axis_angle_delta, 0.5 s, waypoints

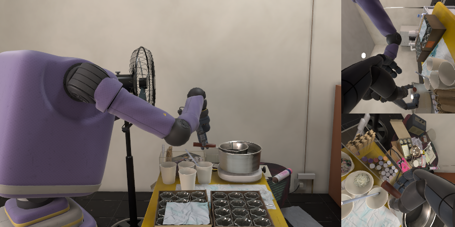R 606 -264 143, -24 -55 -80, 62 54 -56, 26, tips 17 20 105, 26 61 106, 7 61 106. L 479 -151 210, 61 -53 -58, 33 84 -42, 36, tips 17 -14 105, 26 -66 106, 7 -66 106. Camera -268 -1142 535, 61 76 -20, 77 -63 -4

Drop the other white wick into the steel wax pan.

right position: 0.0 0.0 0.0; gripper: 1.3; thumb: 0.0 0.5 0.0; index: 0.0 -0.8 0.0; middle: 0.0 -0.8 0.0
left thumb: 0.0 0.0 0.0; index: 0.0 0.0 0.0; middle: 0.0 0.0 0.0
